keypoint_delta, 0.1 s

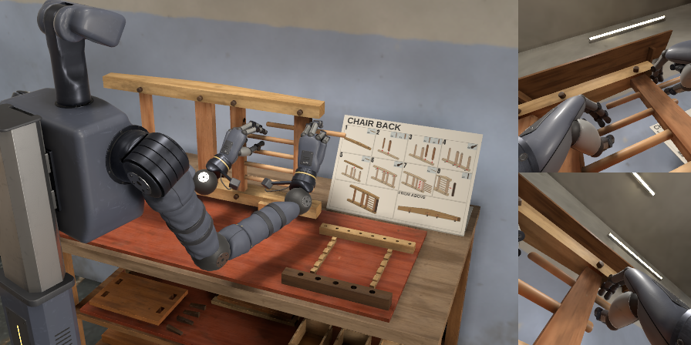R 156 698 1705, 41 -14 90, -5 -99 -13, 21, tips 15 29 124, 24 64 125, 6 65 125, -10 42 57, -22 41 52. L -2 744 1776, 74 13 66, -6 99 -13, 20, tips 14 -29 124, 23 -64 126, 6 -65 126, -10 -41 58, -22 -41 53. Base. Camera 1000, 0 43 90, 100 1 0

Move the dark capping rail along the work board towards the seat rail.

R500500500500505501500496499t500499500i500500500m500501500r500498506l500499504 L500500500500504499500495500t500500500i501500500m500500500r500501503l501501503 B500500500
